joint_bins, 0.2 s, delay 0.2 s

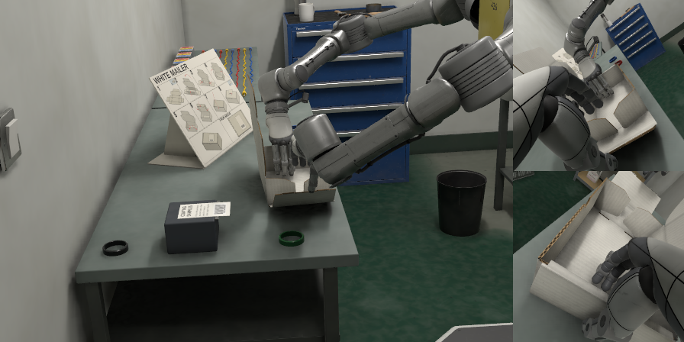R joints 61 45 -70 91 97 -54 -45, 634 -119 900, 0 -6 -100, -4 100 -6, 49, tips 13 17 134, 25 84 135, 6 82 134, -12 80 131. L joints 64 70 -95 91 -9 42 68, 591 213 1002, 4 -38 -92, -10 92 -38, 69, tips 12 -9 134, 25 -94 136, 7 -94 135, -11 -94 131. Torso joints 815. Base. Camera 686 1708 1580, 2 -94 -35, -100 1 -6

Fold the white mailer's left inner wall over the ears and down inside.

128 128 128 128 128 128 128 86 128 127 128 128 129 128 128 128 128 128 128 128 119 121 130 121 129 127 120 170 128 128 128 128 128 128 128 128 128 128 128 128 128 128 128 128
